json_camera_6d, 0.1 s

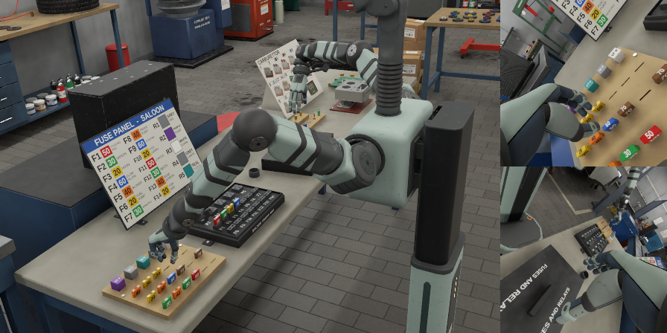R 192 -228 2062, 6 90 44, -39 43 -82, 81, tips 13 -10 103, 18 89 104, 3 90 105, -11 90 102. L -218 242 1445, 6 89 45, 86 18 -47, 20, tips 12 -23 104, 20 -56 105, 5 -55 105, -9 -34 55. Base. Camera 920, -6 -89 -44
{"right": {"position": [0.192, -0.228, 2.062], "rotation": [0.919, 0.119, -0.376, -0.389, 0.429, -0.815], "gripper": 0.081, "thumb": [0.013, -0.010, 0.103], "index": [0.018, 0.089, 0.104], "middle": [0.003, 0.090, 0.105], "ring": [-0.011, 0.090, 0.102]}, "left": {"position": [-0.218, 0.242, 1.445], "rotation": [0.500, -0.414, 0.761, 0.864, 0.179, -0.470], "gripper": 0.020, "thumb": [0.012, -0.023, 0.104], "index": [0.020, -0.056, 0.105], "middle": [0.005, -0.055, 0.105], "ring": [-0.009, -0.034, 0.055]}, "base": [0.000, 0.000, 0.000]}

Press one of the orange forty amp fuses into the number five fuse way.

{"right": {"position": [0.192, -0.228, 2.062], "rotation": [0.919, 0.118, -0.376, -0.389, 0.429, -0.815], "gripper": 0.081, "thumb": [0.013, -0.010, 0.103], "index": [0.018, 0.089, 0.104], "middle": [0.003, 0.090, 0.105], "ring": [-0.011, 0.090, 0.102]}, "left": {"position": [-0.233, 0.274, 1.425], "rotation": [0.498, -0.412, 0.763, 0.865, 0.178, -0.468], "gripper": 0.020, "thumb": [0.012, -0.023, 0.104], "index": [0.020, -0.057, 0.105], "middle": [0.005, -0.055, 0.105], "ring": [-0.009, -0.034, 0.055]}, "base": [0.000, 0.000, 0.000]}
